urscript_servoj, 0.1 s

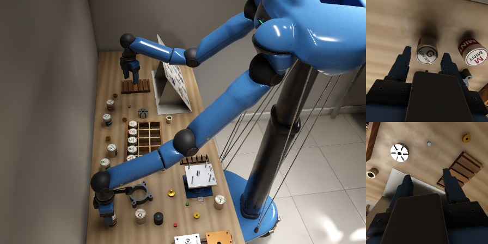R joints 0 38 68 0 -106 -56, 649 -215 1036, 0 0 -100, 83 -55 0, 59. L joints 28 40 41 0 -81 -14, 583 488 908, 0 0 -100, 25 -97 0, 59. Torso joints 804. Base. Camera 292 1040 2017, 4 -71 -71, -99 -10 5
servoj([-0.0016, 0.6684, 1.1856, -0.0042, -1.8550, -0.9823]) # right
rq_move(94) # right
servoj([0.4959, 0.7038, 0.7195, 0.0002, -1.4211, -0.2481]) # left
rq_move(94) # left
set_torso([0.804])
set_base([0.000, 0.000, 0.0000])

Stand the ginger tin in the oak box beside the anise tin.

servoj([-0.0016, 0.6679, 1.1868, -0.0041, -1.8556, -0.9823]) # right
servoj([0.4957, 0.7218, 0.6441, 0.0001, -1.3628, -0.2482]) # left
set_base([0.000, 0.000, 0.0001])
